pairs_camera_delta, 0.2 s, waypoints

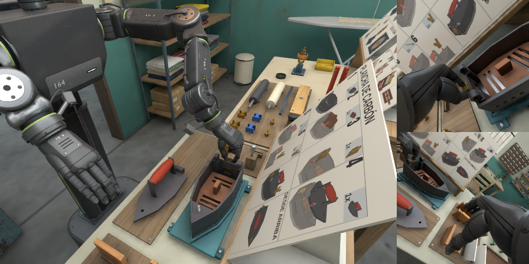R -201 96 426, 4 79 61, 88 27 -40, 81, tips 13 -10 103, 18 89 104, 3 90 105, -11 90 102, -24 88 86. L 93 81 637, 6 80 60, -90 -22 38, 0, tips 13 -31 104, 14 -49 105, 6 -38 53, -8 -36 47, -18 -35 43. Base. Camera 533, -4 -79 -61

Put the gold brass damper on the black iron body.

R: position x=+0 y=+0 z=+0 thumb thumb_x=+0 thumb_y=+0 thumb_z=+0 | L: position x=+0 y=+4 z=+3 rotation rx=-0.1 ry=+0.0 rz=+0.0 grip=-1 thumb thumb_x=+5 thumb_y=-22 thumb_z=-9 index index_x=+3 index_y=+20 index_z=-9 middle middle_x=+0 middle_y=+0 middle_z=+0 ring ring_x=-1 ring_y=-1 ring_z=-1 little little_x=+0 little_y=+0 little_z=+0 | base forward=+0 left=+0 turn_left=+0.0
